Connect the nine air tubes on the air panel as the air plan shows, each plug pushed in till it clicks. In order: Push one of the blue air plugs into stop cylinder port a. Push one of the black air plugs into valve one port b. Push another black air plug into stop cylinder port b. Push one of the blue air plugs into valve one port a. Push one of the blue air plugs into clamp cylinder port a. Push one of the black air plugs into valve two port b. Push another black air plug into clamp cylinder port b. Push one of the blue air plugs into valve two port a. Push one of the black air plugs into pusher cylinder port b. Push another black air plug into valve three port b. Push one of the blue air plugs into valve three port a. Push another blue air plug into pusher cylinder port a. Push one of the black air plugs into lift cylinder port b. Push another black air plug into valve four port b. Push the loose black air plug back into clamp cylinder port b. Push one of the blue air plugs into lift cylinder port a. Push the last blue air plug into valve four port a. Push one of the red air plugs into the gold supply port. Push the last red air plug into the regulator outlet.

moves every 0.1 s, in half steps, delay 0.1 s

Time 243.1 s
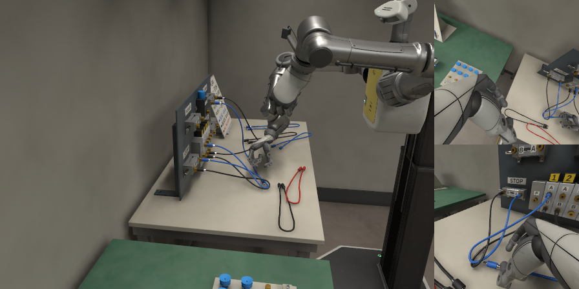C522 R546673622507583444401500487012t516531622i518571624m506547580r489544571e587581721 L546572508525566571567436537012t516470622i518429623m506453580r489457571e637537469

R504520481501498502500e500540489
R504534471e502560484
R504538466500496500500e509574484
R504536473e510566487
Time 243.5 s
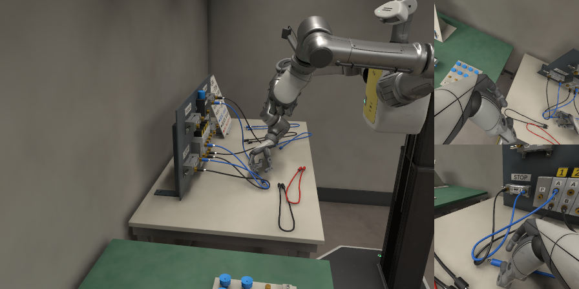C522 R546680616509583445401501485012t516531622i518571624m506547580r489544571e588593719 L546572508525566571567436537012t516470622i518429623m506453580r489457571e637537469

R503528486
R504524494
R503520497e509532495
R503516497e512534498
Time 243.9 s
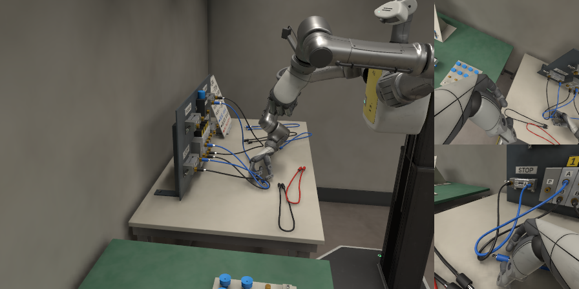C522 R547686614509583445401501485012t516531622i518571624m506547580r489544571e590600717 L546571508525566571567436537012t516470622i518429623m506453580r489457571e637538469

R502512499
hold
Rt500500501i500500501
Rt500502501i500498501
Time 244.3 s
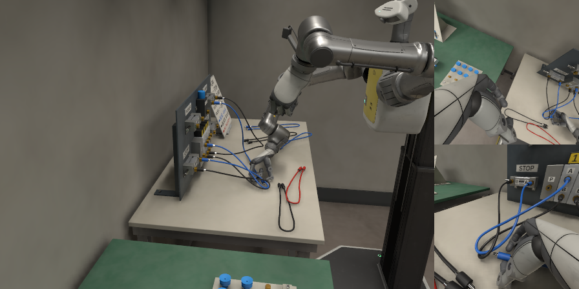C522 R547687613509583445401500485012t517531621i518571623m506547580r489544571e591603718 L547571508525566571567436537012t516470622i518429623m506453580r489457571e637537469

Rt500503501i500496501
Rt500504501
Rt500504500i500496500
Rt500504500i500495500
Rt500504500
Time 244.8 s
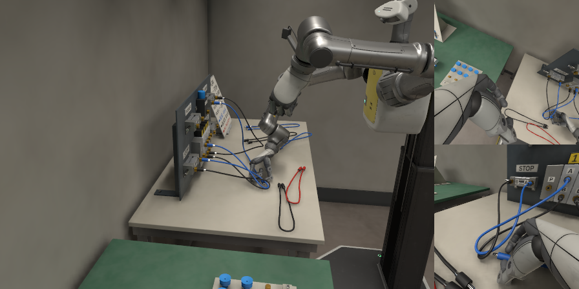C522 R547687613509583445401500485006t517535622i518567623m506547580r489544571e591603718 L547572508525566571567436537012t516470622i518429623m506453580r489457571e637537469

Ri500496501
Rt500499501i500501501
Rt500502500i500497499r500500499
Rt500506498i501494497m500500497r500500497
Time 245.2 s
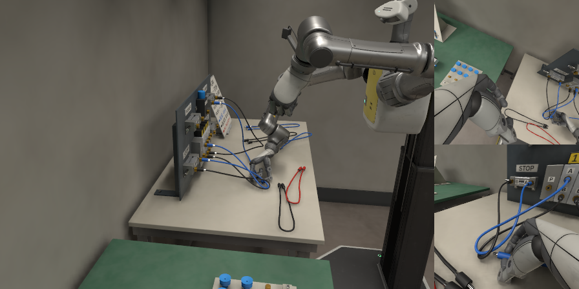C522 R547687613509583445401500485003t517537622i519564623m506547580r489544571e591603718 L547571508525566571567436537012t516470622i518429623m506453580r489457571e637537469

Rt500508497i501491496
Rt500508498m500500496r500500497
Rt500508498m500500497r500500497
Rt500508498m500500497r500500497
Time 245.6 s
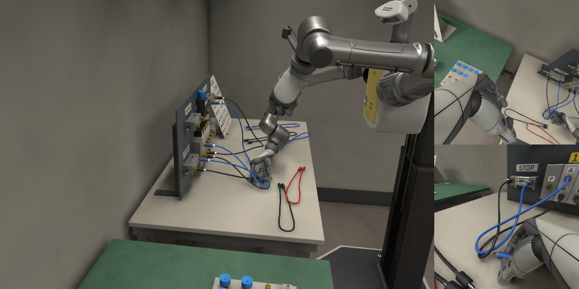C522 R547687613509583445401501485001t518538621i519562622m507547575r489544567e591603718 L547571508525566571567436537012t516470622i518429623m506453580r489457571e637537469

Rt500508498m500500497r500500497
Rt500508498m500500497r500501497
hold
Rt501515495i503486493m500500497r500501498
